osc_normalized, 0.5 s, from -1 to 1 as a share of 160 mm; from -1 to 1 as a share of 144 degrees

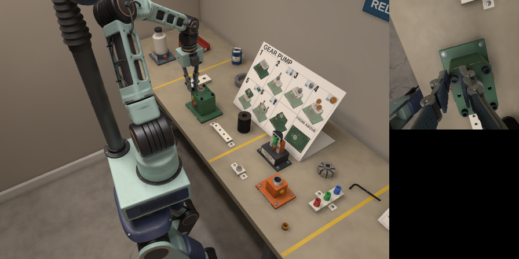R 297 391 983, 0 1 -100, 99 13 0, 19. Base. Camera -48 -648 1805, 22 67 -71, 93 -37 -6

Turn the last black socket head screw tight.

[-0.033, -0.024, -0.001, 0.000, 0.000, 0.388, 0.73, 0.000, 0.000, 0.000]
